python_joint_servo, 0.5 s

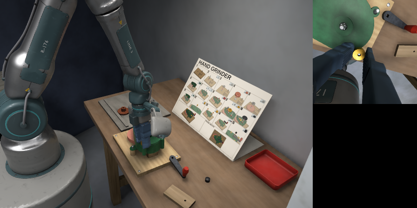R joints 24 24 138 -26 19 -164, 349 -182 111, -3 -14 -99, -28 -95 14, 24. Torso joints 257. Base. Camera -213 -674 759, 66 52 -54, 62 -78 1
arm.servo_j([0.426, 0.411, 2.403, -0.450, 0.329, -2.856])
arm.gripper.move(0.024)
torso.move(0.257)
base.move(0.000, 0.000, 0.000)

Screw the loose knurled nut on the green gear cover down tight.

arm.servo_j([0.435, 0.426, 2.369, -0.319, 0.409, -2.452])
arm.gripper.move(0.010)
